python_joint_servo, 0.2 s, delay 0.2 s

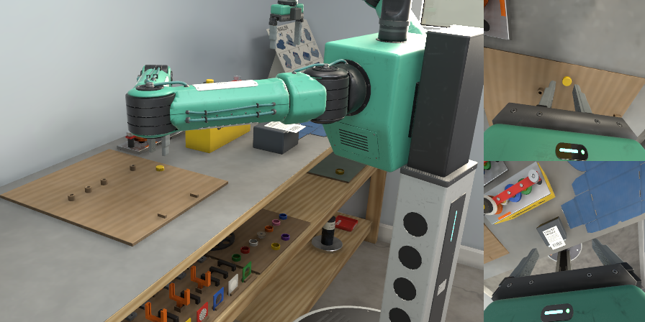R joints 121 34 -92 107 -61 97 -106, 488 -111 1185, 0 0 -100, 0 -100 0, 110. L joints 88 66 -91 109 88 -86 -33, 539 372 929, 1 0 -100, -97 -24 -1, 36. Torso joints 606. Base. Camera -630 1278 1496, 63 -68 -38, -72 -69 3
right.servo_j([2.109, 0.598, -1.611, 1.862, -1.069, 1.691, -1.855])
right.gripper.move(0.110)
left.servo_j([1.528, 1.159, -1.591, 1.905, 1.529, -1.509, -0.580])
left.gripper.move(0.036)
torso.move(0.606)
base.move(0.000, 0.000, 0.000)

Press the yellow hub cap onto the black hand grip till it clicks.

left.servo_j([1.493, 1.181, -1.601, 1.924, 1.505, -1.476, -0.581])
